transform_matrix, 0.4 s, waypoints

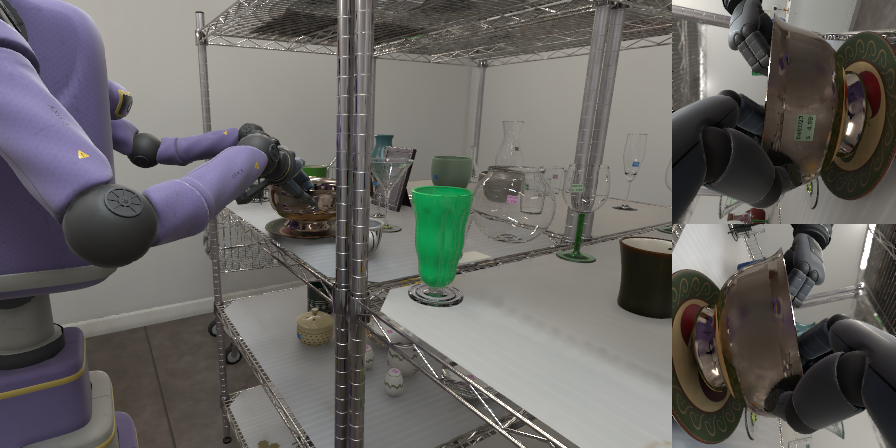R 541 -159 479, 69 4 -73, 34 86 37, 0, tips 17 32 105, 26 46 106, 7 46 106. L 597 10 478, 58 -33 -74, 18 94 -27, 0, tips 16 -34 105, 26 -47 106, 7 -47 106. Camera 166 -955 643, 47 85 -24, 88 -48 1
right matrix: -0.642 0.341 0.686 0.541 0.505 0.862 0.044 -0.159 -0.577 0.374 -0.726 0.479; gripper: 0.000; thumb: 0.017 0.032 0.105; index: 0.026 0.046 0.106; middle: 0.007 0.046 0.106
left matrix: -0.792 0.182 0.582 0.597 -0.024 0.944 -0.328 0.010 -0.610 -0.274 -0.744 0.478; gripper: 0.000; thumb: 0.016 -0.034 0.105; index: 0.026 -0.047 0.106; middle: 0.007 -0.047 0.106

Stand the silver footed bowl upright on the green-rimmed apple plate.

right matrix: -0.637 0.346 0.689 0.541 0.512 0.858 0.043 -0.160 -0.576 0.380 -0.724 0.467; thumb: 0.022 0.059 0.092; index: 0.026 0.027 0.094; middle: 0.007 0.033 0.099
left matrix: -0.792 0.175 0.585 0.597 -0.033 0.945 -0.327 0.011 -0.610 -0.278 -0.742 0.465; thumb: 0.021 -0.061 0.090; index: 0.026 -0.027 0.093; middle: 0.007 -0.038 0.102
